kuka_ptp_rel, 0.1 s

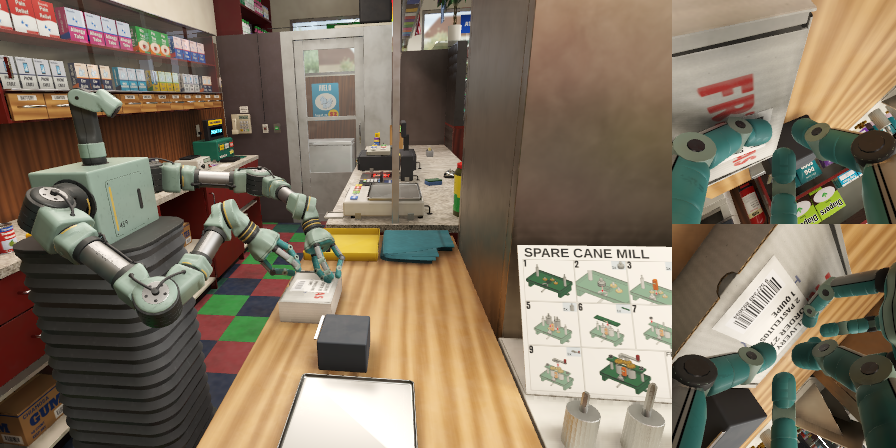R joints 57 18 -56 112 65 -114 88, 584 -24 126, 67 21 -71, 69 18 70, 15, tips 0 -15 147, 13 7 146, -14 8 146. L joints 83 23 -95 72 102 -41 -97, 686 13 88, 42 -57 -71, 86 49 12, 16, tips 0 15 147, 14 -10 147, -13 -8 147. Torso joints 402. Base. Camera 849 -1036 582, -13 94 -30, 99 13 -4

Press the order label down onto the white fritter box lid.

R: PTP_REL {A1 0.17, A2 -0.32, A3 0.06, A4 -3.19, A5 -1.62, A6 3.44, A7 -3.04}
R: GRIP(14.9)
L: GRIP(30.8)
L: SET_index({index_x 0.0, index_y 1.1, index_z -1.0})
